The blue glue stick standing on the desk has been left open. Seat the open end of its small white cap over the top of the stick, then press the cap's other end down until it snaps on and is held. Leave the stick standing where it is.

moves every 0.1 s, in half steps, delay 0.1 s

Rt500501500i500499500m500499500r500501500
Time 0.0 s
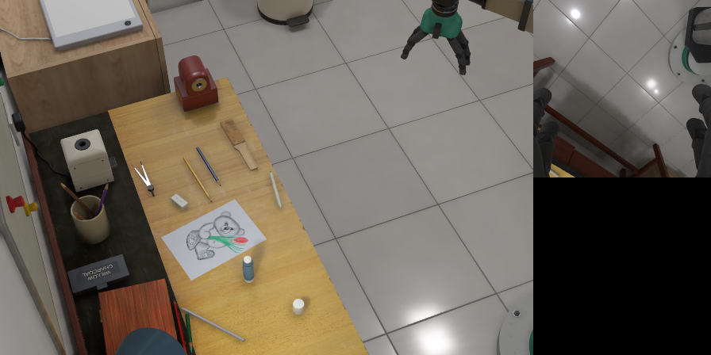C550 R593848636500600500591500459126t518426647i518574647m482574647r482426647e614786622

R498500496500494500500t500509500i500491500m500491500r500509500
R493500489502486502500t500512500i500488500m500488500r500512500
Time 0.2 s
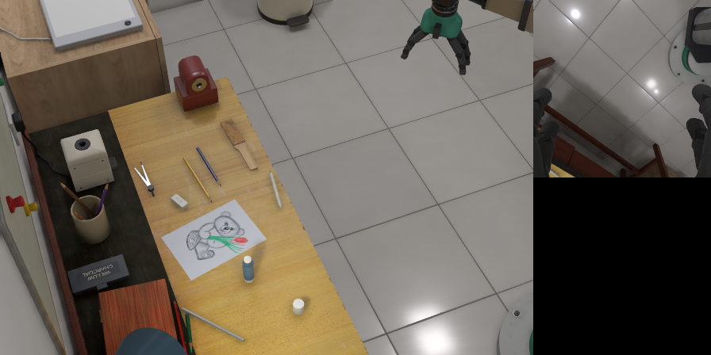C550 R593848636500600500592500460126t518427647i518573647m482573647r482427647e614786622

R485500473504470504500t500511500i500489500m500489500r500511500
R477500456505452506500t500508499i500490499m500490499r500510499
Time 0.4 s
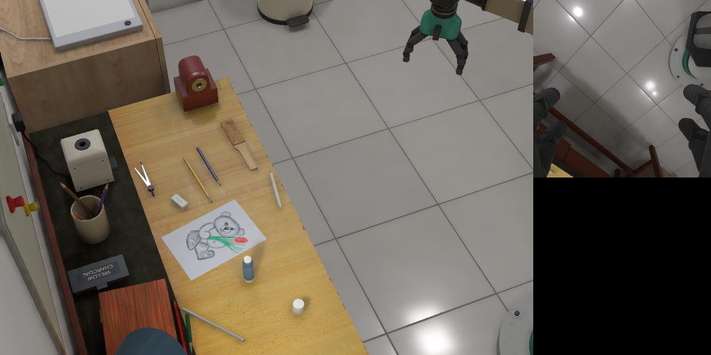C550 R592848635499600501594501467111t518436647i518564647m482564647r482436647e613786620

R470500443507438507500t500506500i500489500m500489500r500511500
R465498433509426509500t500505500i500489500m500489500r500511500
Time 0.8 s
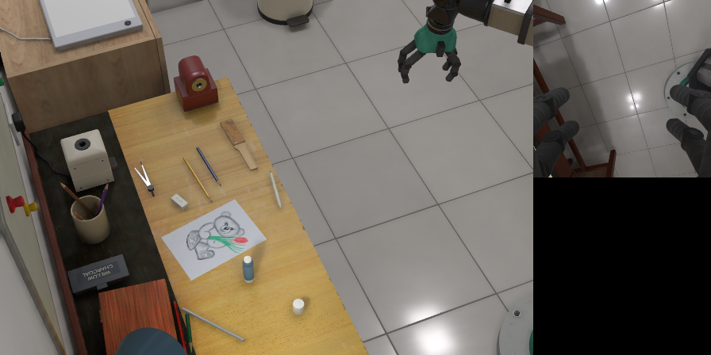C550 R586847623493600505599506510093t518443647i518553647m482553647r482447647e612786608

R462496430515422508500t500508500i500489500m500489500r500511500
R462496430515422508500t500508500i500495500m500495500r500505500
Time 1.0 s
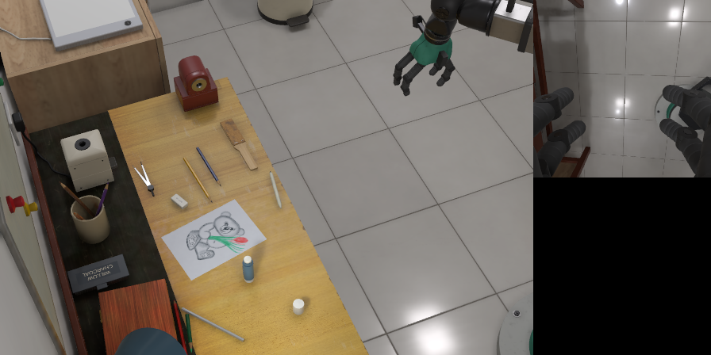C550 R581847616488599507591508540082t518447647i518546647m482546647r482454647e611786600

R460494430515420508500t500509500i500495500m500495500r500505500
R461494432517420508500t500509500
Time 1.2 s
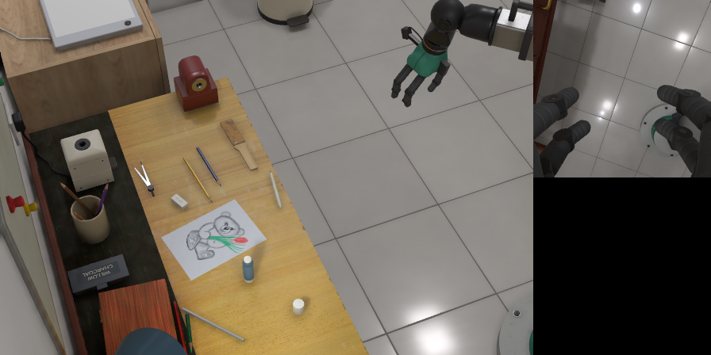C550 R576846606481598509569507572071t518454647i518541647m482541647r482459647e611786593

R463494432519422508500t500501500i500493499m500493499r500507499
R462492430521424508500t500512498i500477495m500477495r500523495
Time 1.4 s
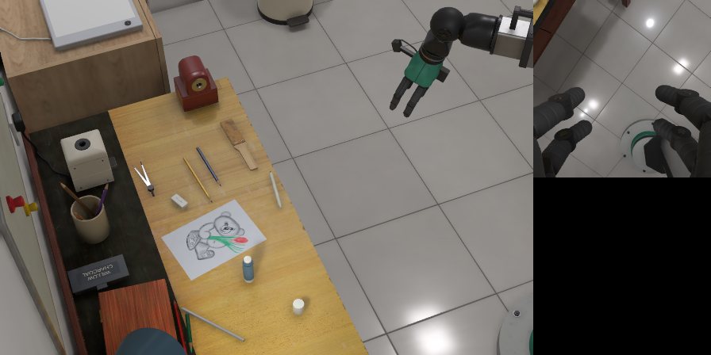C550 R571846598476597509544503590063t518459647i518539647m482539647r482461647e610786586

R460492430521424508500t500505499i500494499m500494499r500506499
R460492430523424508500t500502500i500506501m500506501r500494501
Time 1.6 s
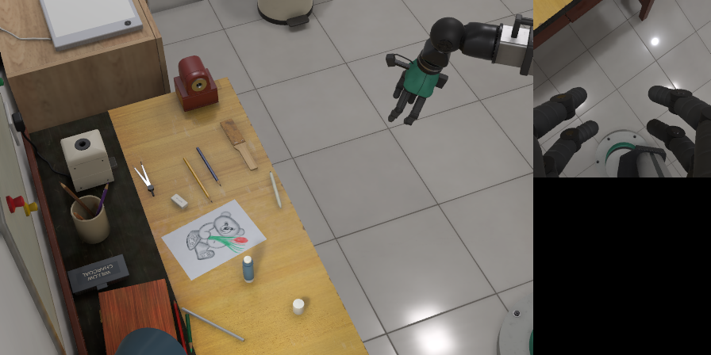C550 R567845590471595509517495599048t518463646i518527645m482527645r482473645e609786579

R461490432525424507500
R462490430525424507500
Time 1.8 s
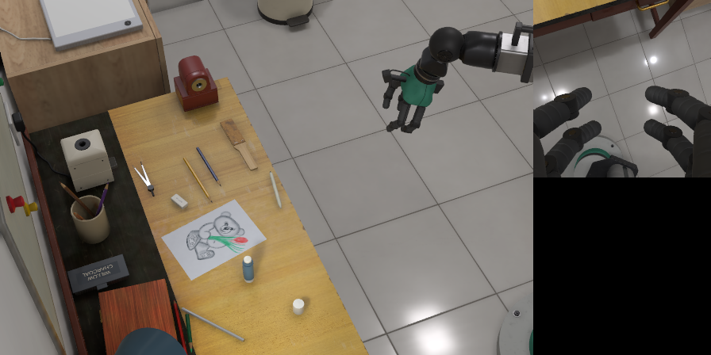C550 R562844582466593509488486598053t518464646i518532646m482532646r482468646e608786573

R463488432527426509500
R461488432527428509500
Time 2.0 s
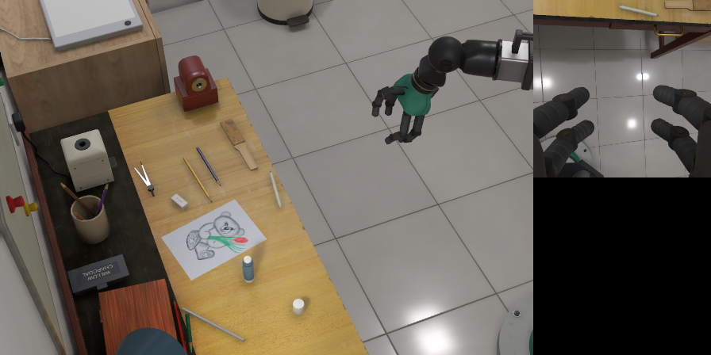C550 R558842574461592508461476589059t518462646i518537647m482537647r482463647e607786567

R460488430529428509500
R460486430531428511500
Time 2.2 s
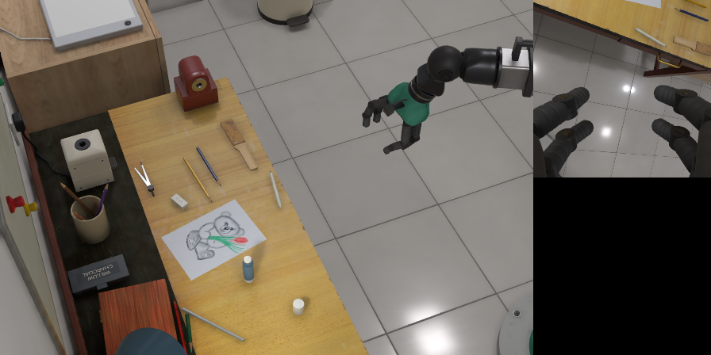C550 R554841567456589506439465571060t518462646i518538647m482538647r482462647e606786561

R463486432531430511500
R463486432533432511500
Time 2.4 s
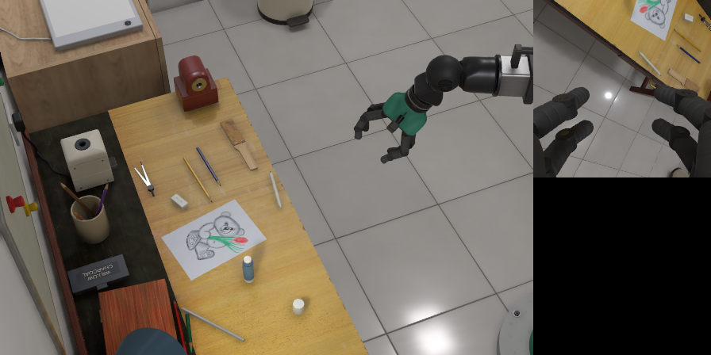C550 R550840561452587505427457554060t518462646i518538647m482538647r482462647e605786556

R461484432535432512500
R461484432536434514500
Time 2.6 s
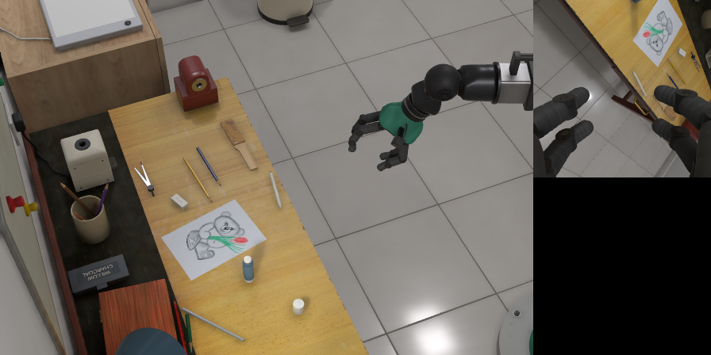C550 R545838551446584502418447520060t518462646i518538647m482538647r482462647e603786550

R461484432536436514500
R461484432538436514500
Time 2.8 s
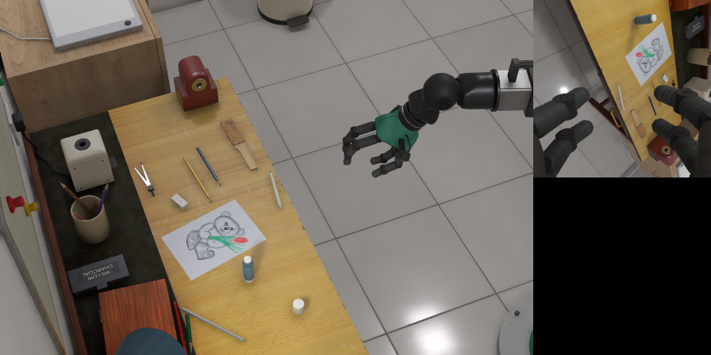C550 R540836543442581500419442491060t518462646i518538647m482538647r482462647e602786545

R460482430540436516500
R462482430540438516500
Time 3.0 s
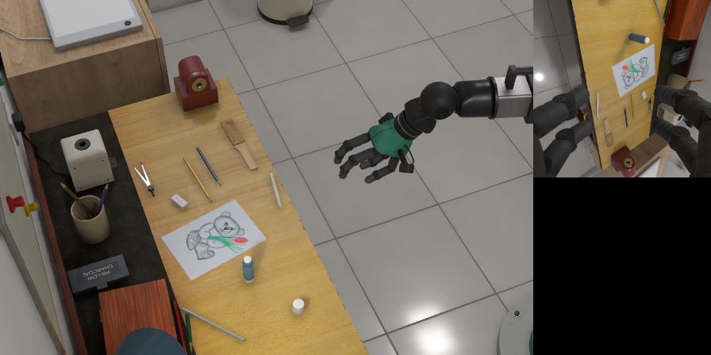C550 R536834535438578497428441463060t518462646i518538647m482538647r482462647e599786540

R463482432540440518500
R461480432542442520500
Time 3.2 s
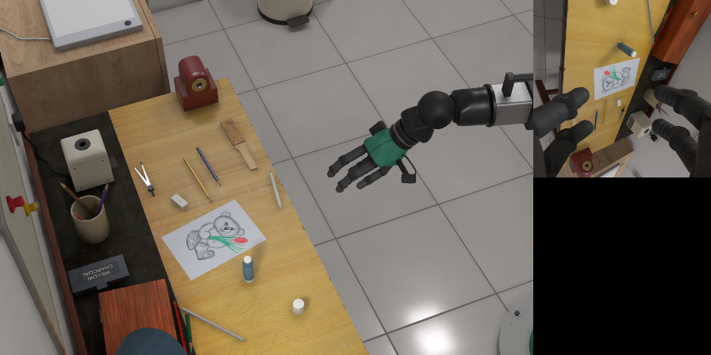C550 R532833529435576495439443445060t518462646i518538647m482538647r482462647e597786535

R461480432542444520500
R461480432544446519500
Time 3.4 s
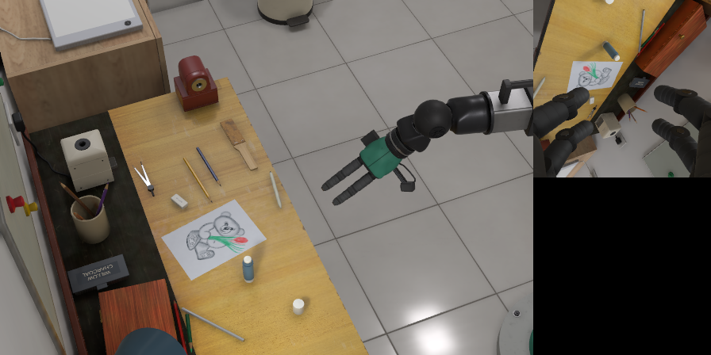C550 R527830519430571491463453420060t518462646i518538647m482538647r482462647e595786530

R461478432544446521500
R461478432545448523500
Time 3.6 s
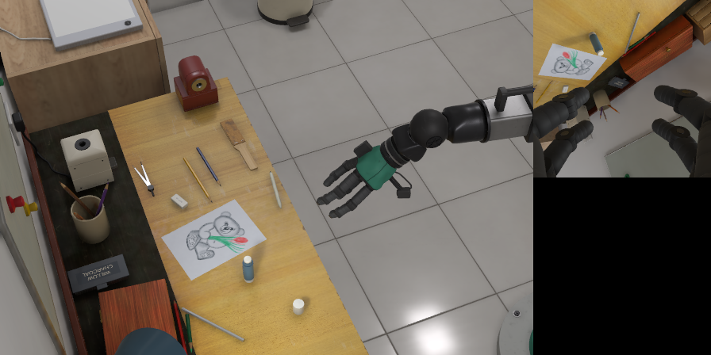C550 R523828514428568489478462410060t518462646i518538647m482538647r482462647e592786525

R465480437540454520500
R471484451534464517500
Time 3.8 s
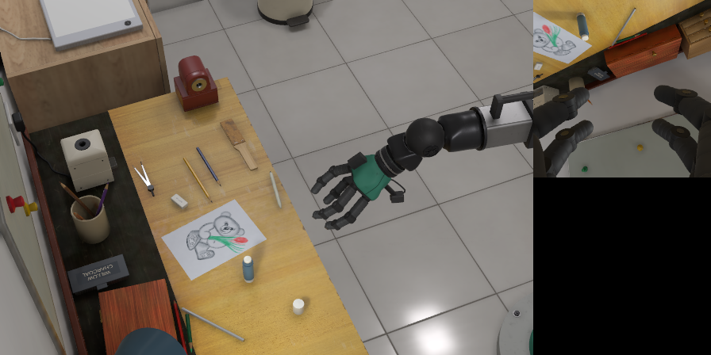C550 R518825504424563485505482402060t518462646i518538647m482538647r482462647e590786520

R480488466526474513500
R488492479515484508500
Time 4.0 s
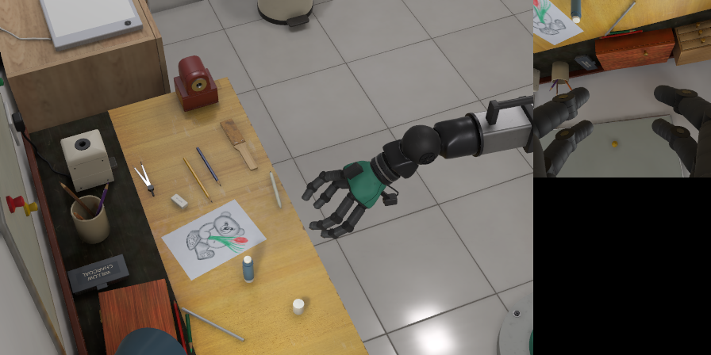C550 R515823499423561483518494402060t518462646i518538647m482538647r482462647e587786516

R495496488507492505500
hold
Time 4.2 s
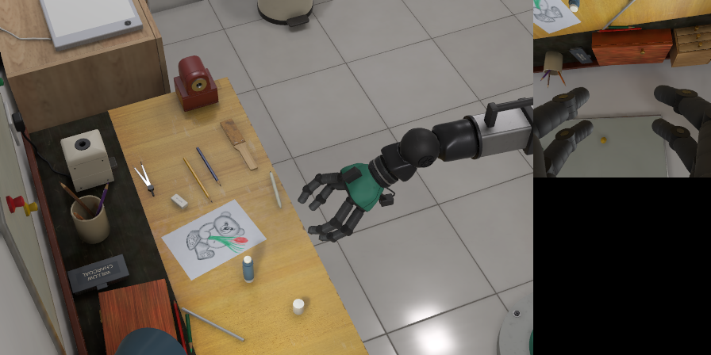C550 R514823497422560482523499403060t518462646i518538647m482538647r482462647e586786515

hold
R500500500
R500502500500500500500
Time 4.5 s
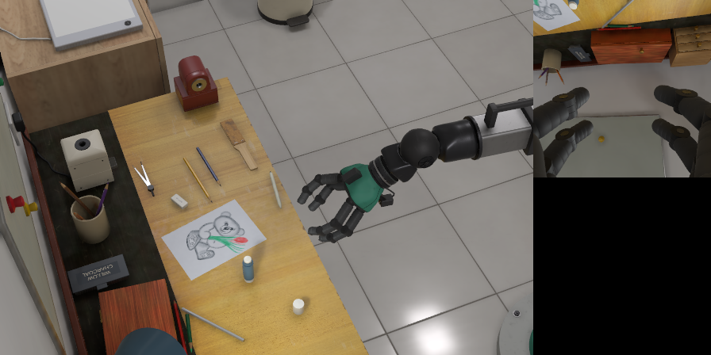C550 R514823497422559481523500403060t518462646i518538647m482538647r482462647e586786514

R500508500e500508500
R500518500e500518500
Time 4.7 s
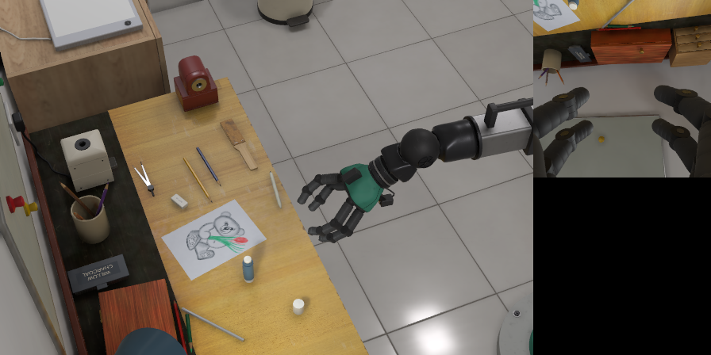C550 R514823497422560481523500403060t518462646i518538647m482538647r482462647e586786514

R500526500e500528500
R500534500e500534500
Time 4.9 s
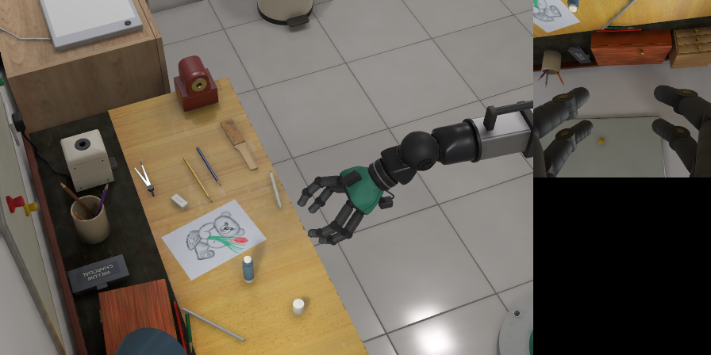C550 R514825497422559481523500403060t518462646i518538647m482538647r482462647e586788514

R500542500e498540500
R500548500e498544500
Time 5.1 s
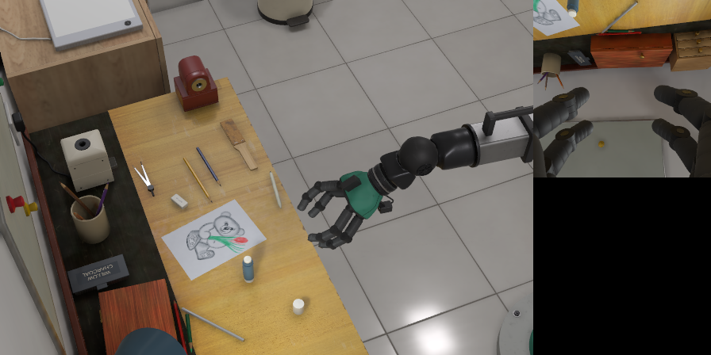C550 R514829497422559481523500403060t518462646i518538647m482538647r482462647e586792514

R500554500e494544499
R500556500e494542499
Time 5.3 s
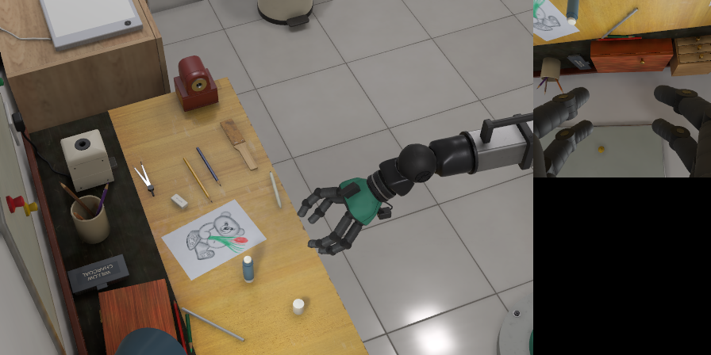C550 R514835497422560481523500403060t518462646i518538647m482538647r482462647e586797514

R500554500e496542498
R500548500e498542500
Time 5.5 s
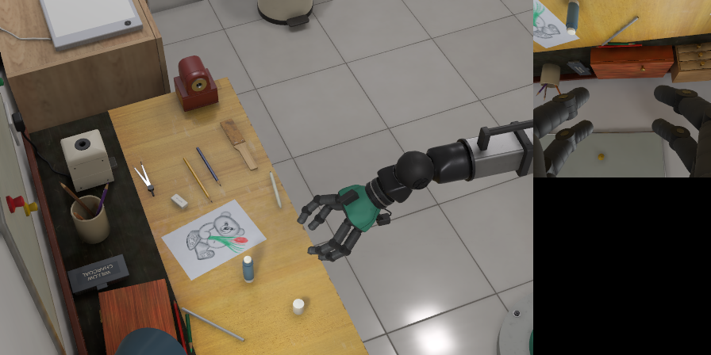C550 R514840497423561482523500403060t518462646i518538647m482538647r482462647e586802514

R500550500e498542500
R500550500e498542500
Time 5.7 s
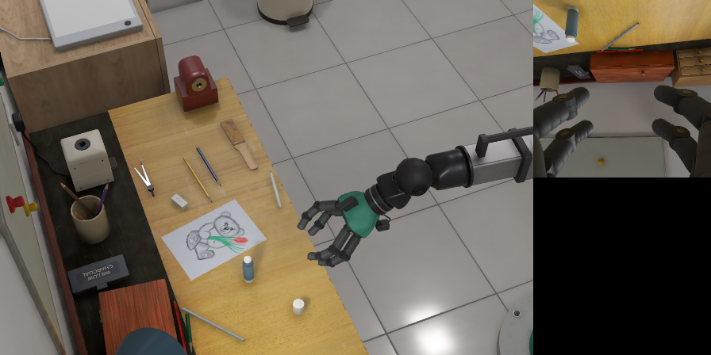C550 R514844497423561482523500403060t518462646i518538647m482538647r482462647e586807514

R500550500e498542500
R500550500e498542500
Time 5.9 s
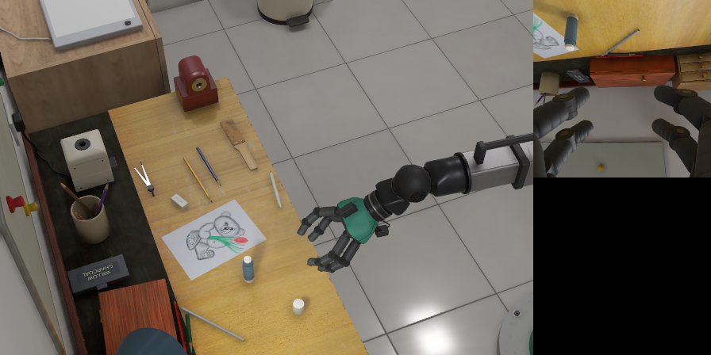C550 R514850497423561482523500403060t518462646i518538647m482538647r482462647e586812514

R500550500e498542500
R500550500e498542500
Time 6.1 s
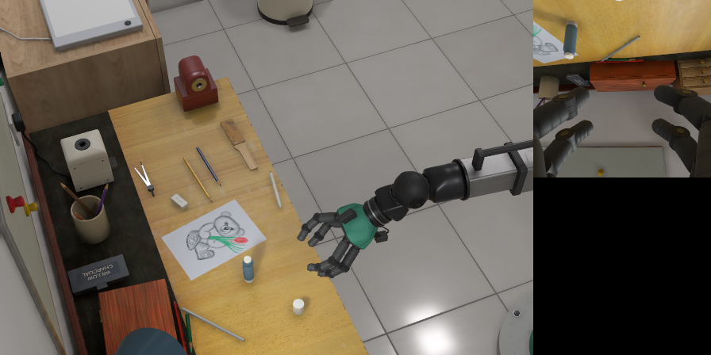C550 R514855497423561482523500403060t518462646i518538647m482538647r482462647e586817514

R500550500e500542500
R500550500e498542500
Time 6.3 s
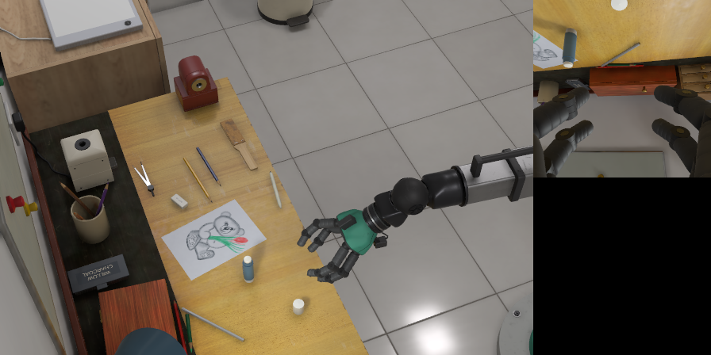C550 R514860497423561482523500403060t518462646i518538647m482538647r482462647e586822514

R500550500e500542500
R500548500e500542500
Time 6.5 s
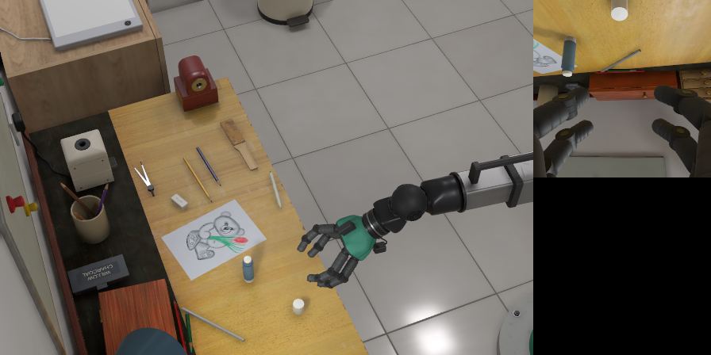C550 R514865497423561482523500403060t518462646i518538647m482538647r482462647e586827514

R500546500e500542500
R500550500e500542500
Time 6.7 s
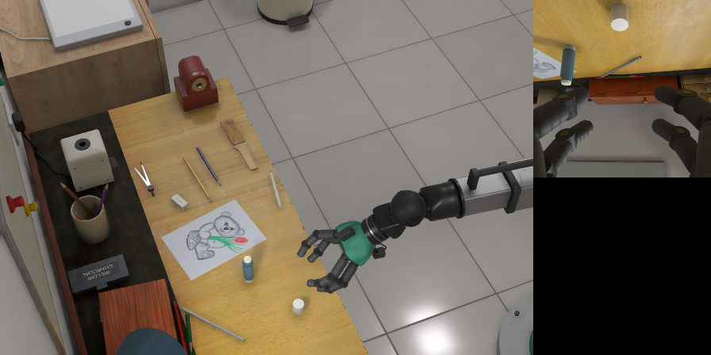C550 R514870497423561482523500403060t518462646i518538647m482538647r482462647e586832514

R500550500e498542500
R500550500e498542500
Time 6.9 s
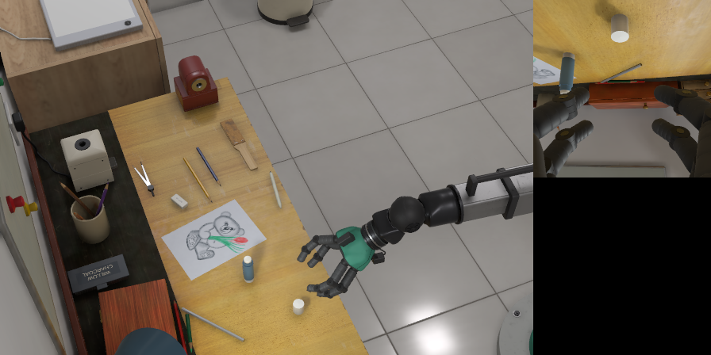C550 R514874497423561482523500403060t518462646i518538647m482538647r482462647e586837514

R500550500e498542500
R500548500e500542500
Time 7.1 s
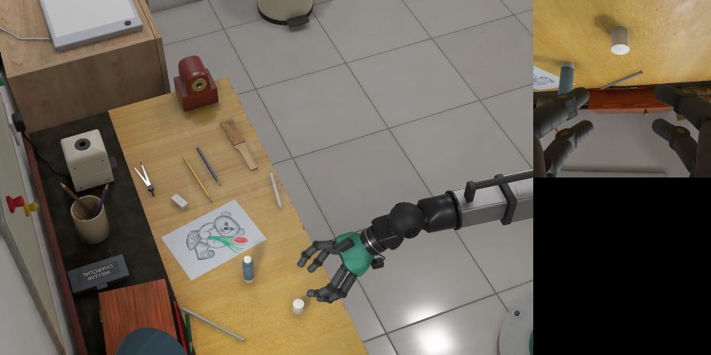C550 R514880497423561482523500403060t518462646i518538647m482538647r482462647e586842514

R500548500e500542500
R500546500e500542500
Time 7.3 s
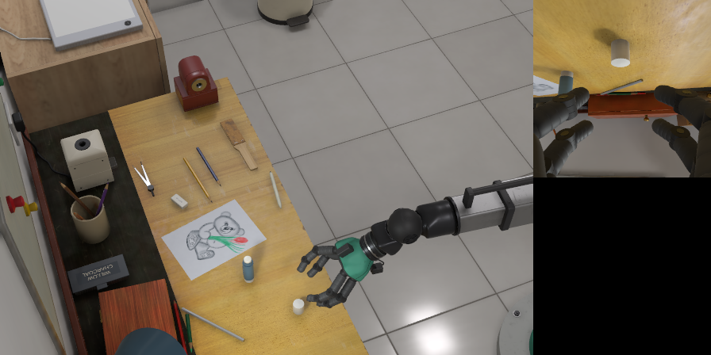C550 R514885497423561482523500403060t518462646i518538647m482538647r482462647e586847514

R500542500e502542500
R500534500e504540502
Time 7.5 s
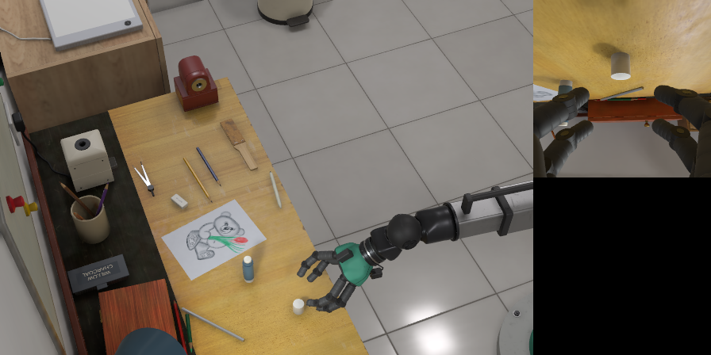C550 R514890497422560482523500403060t518462646i518538647m482538647r482462647e586852514

R500524500e502528500
R500514500e500514500
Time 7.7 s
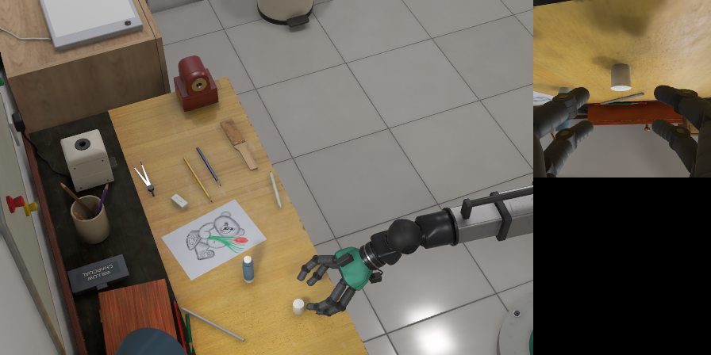C550 R514893497422559481523500403060t518462646i518538647m482538647r482462647e586856514

hold
hold
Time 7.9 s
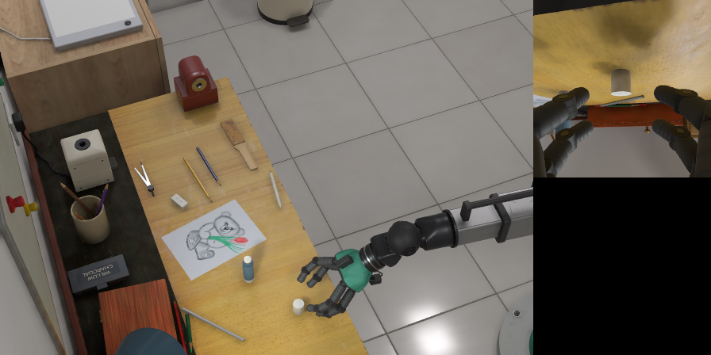C550 R514894497422559481523500403060t518462646i518538647m482538647r482462647e586858514

hold
R492504497500500498500t500505500i500495500m500495500r500505500
R483508496502500496500
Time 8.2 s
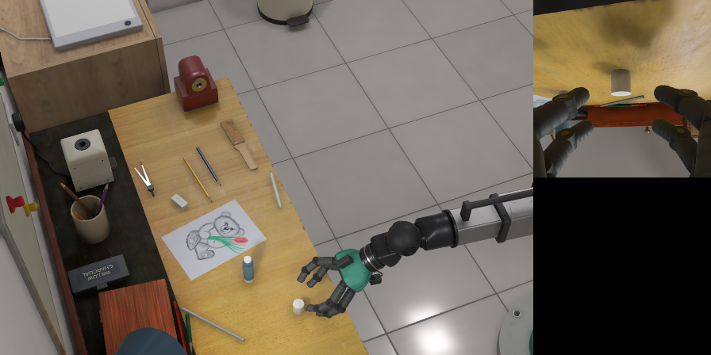C550 R514895497422559481523500403060t518462646i518538647m482538647r482462647e586858514

R473512495501500494500t500505500i500495500m500495500r500505500
R469514493501500492500t500505500i500495500m500495500r500505500
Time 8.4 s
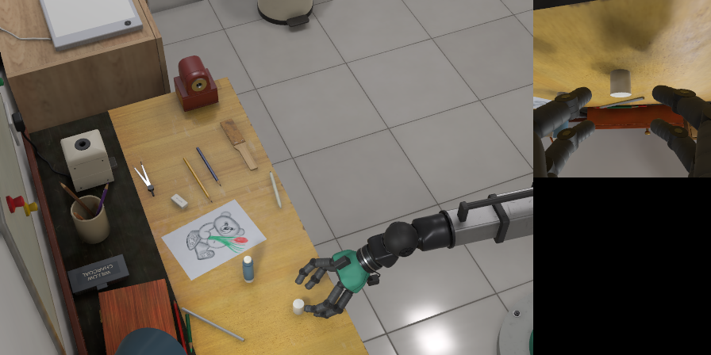C550 R513895497422560481523500403056t518464647i518536647m482536647r482464647e584858514

R469516493501500492500t500505500i500495500m500495500r500505500
R473514495503500492500t500505500i500495500m500495500r500505500
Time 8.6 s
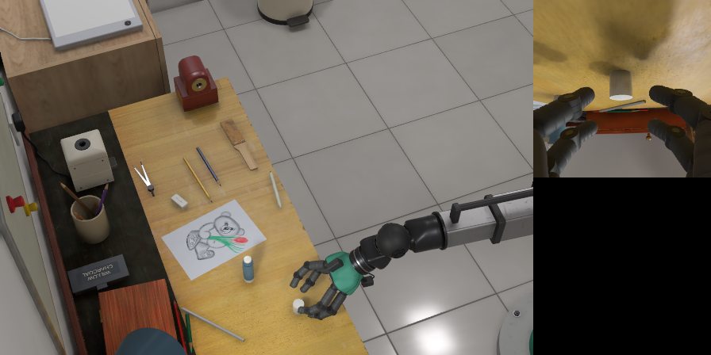C550 R510896496424562482523500403050t518467647i518533647m482533647r482467647e579858513

R480508498t500505500i500495500m500495500r500505500
R488504497500500496500t500505500i500495500m500495500r500505500
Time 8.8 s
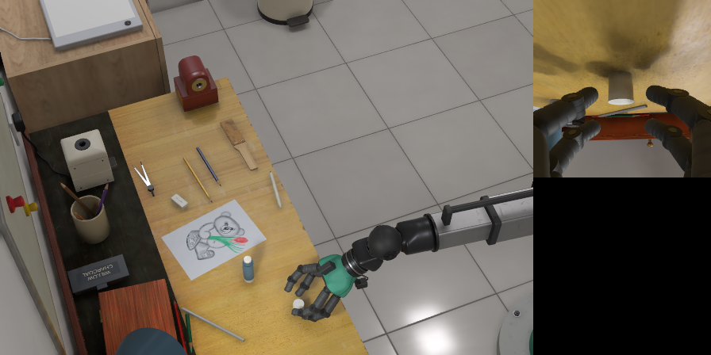C550 R506898495426565482523500403044t518471647i518530647m482530647r482470647e575858512

R496502498500500498500t500505500i500495500m500495500r500505500
Rt500505500i500495500m500495500r500505500
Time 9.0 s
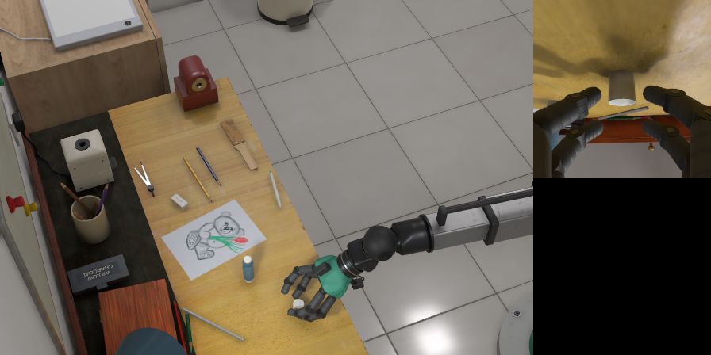C550 R504899495428567483523500403036t518474647i518527647m482527647r482473647e573858511

Rt500505500i500495500m500495500r500505500
Rt500505500i500495500m500495500r500505500
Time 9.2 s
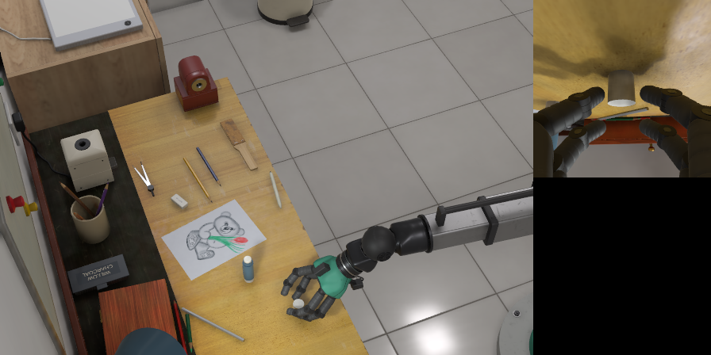C550 R504899495428567483523500403030t518477647i518524647m482524647r482476647e573858511

Rt500505500i500495500m500495500r500505500
R500500500t500505500i500495500m500495500r500505500
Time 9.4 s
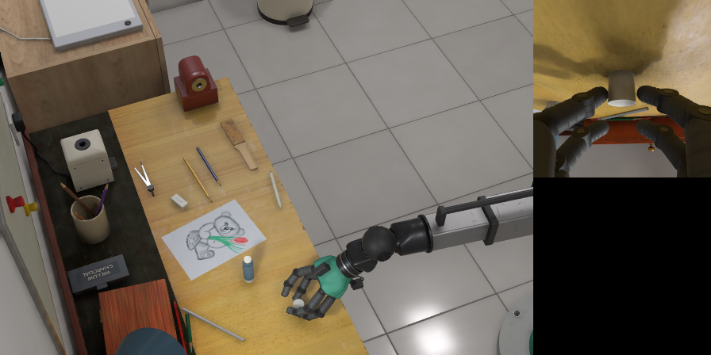C550 R504899495428567483523500403024t518481647i518521647m482521647r482479647e573858511

Rt500499500i500499500m500495500r500505500
Rt500499500m500495500r500505500
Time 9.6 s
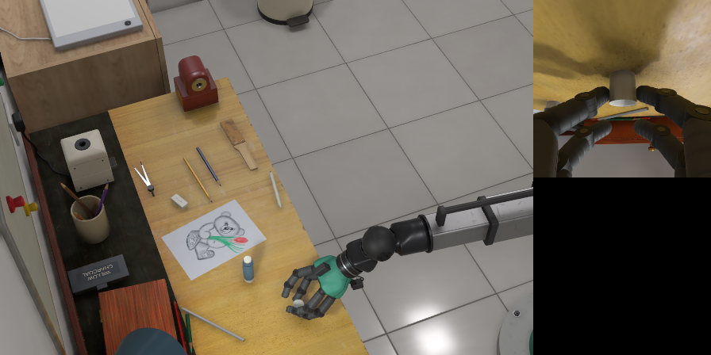C550 R504899495428567483523500403022t518482647i518520647m482518647r482482647e573858511

Rm500495500r500505500
Rm500495500r500505500
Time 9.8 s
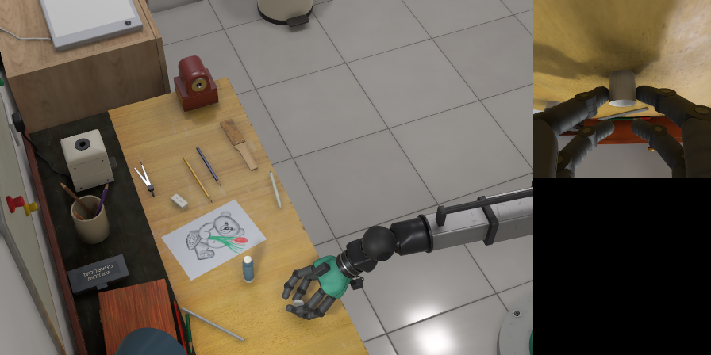C550 R504899495428567483523500403023t518481647i518520647m482516647r482484647e573858511

Rm500495500r500505500
Rm500494500r500506500
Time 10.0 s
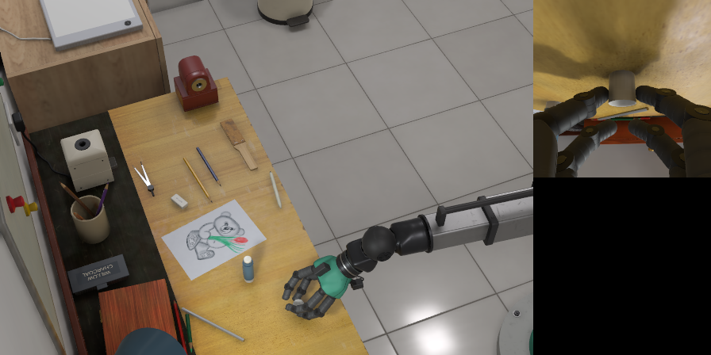C550 R504899495428567483523500403023t518481647i518520647m482513647r482487647e573858511

Rm500494500r500506500
Rm500494500r500506500
